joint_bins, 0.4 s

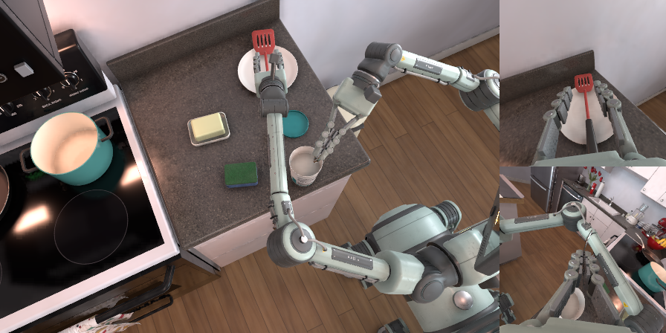R joints 108 -8 -62 57 -40 70 -58, 407 321 270, -45 81 -38, 80 56 23, 2. L joints -44 131 45 84 -67 18 9, 789 276 139, 87 -33 -36, -33 -94 6, 45. Torso joints 234. Camera 155 551 1007, 36 -9 -93, -41 -91 -7

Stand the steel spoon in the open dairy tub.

126 130 125 134 132 117 130 1 128 128 128 128 128 128 128 99 128
